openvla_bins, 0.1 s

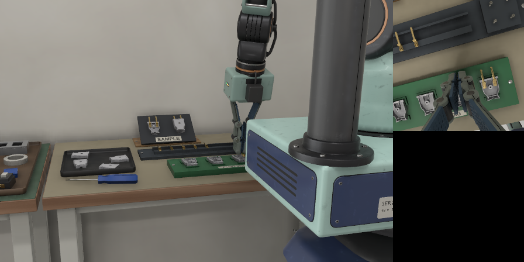R 105 34 1031, -6 90 44, 97 -4 23, 3. Base. Camera 1179, 1 -97 -25

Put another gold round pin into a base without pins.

128 129 128 128 128 128 0 128 128 128
